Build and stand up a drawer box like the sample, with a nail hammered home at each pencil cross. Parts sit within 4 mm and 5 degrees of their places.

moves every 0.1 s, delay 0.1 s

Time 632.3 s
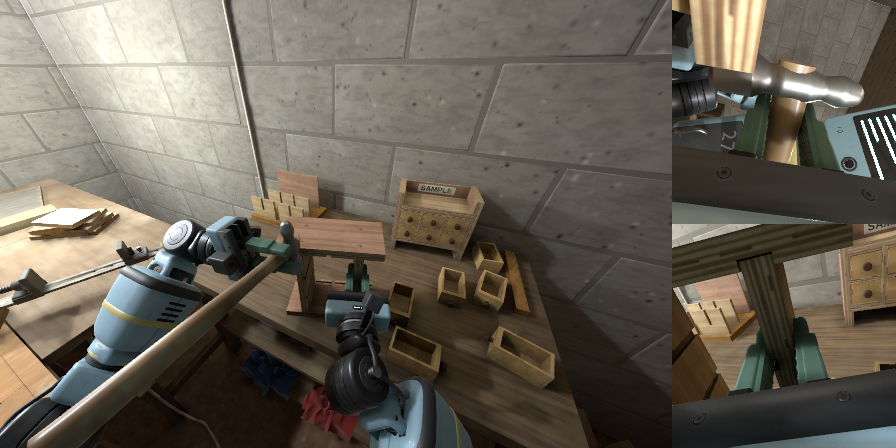C534 R509589343509497600600502491018e563626253 L478561317593489466490401506025e402598271 E496535

L476469507
L477472508
L481477508
L485482507
L492489504
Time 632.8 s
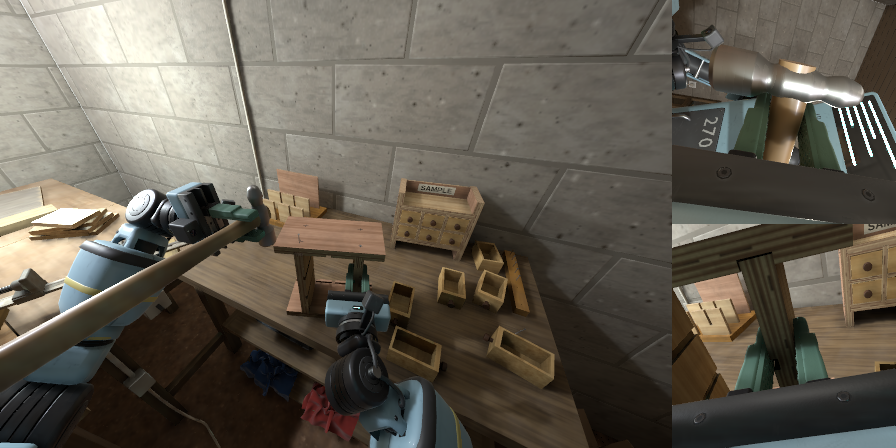C534 R509589343509497600600502491018e563626253 L466546321593489466490401506025e398590276 E496535

L497496501
hold
hold
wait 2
L501499499
hold
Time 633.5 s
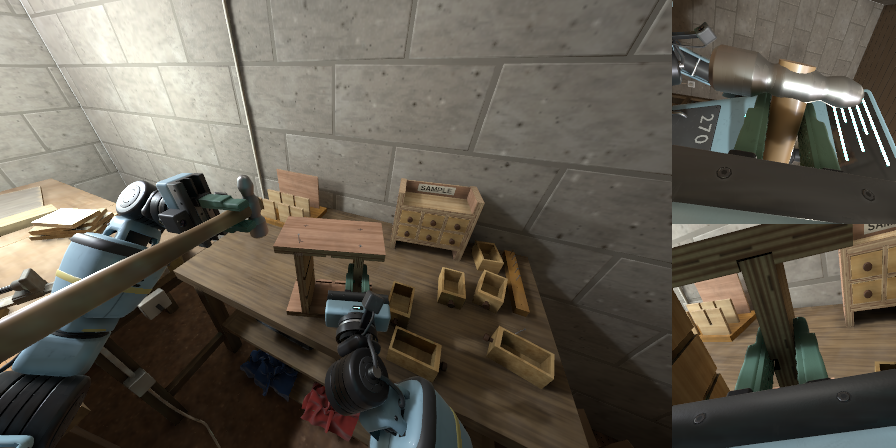C534 R509589343509497600600502491018e563626253 L465545322593488466490401506025e398590276 E496535

hold
hold
R500501500499499500520
hold
hold
hold
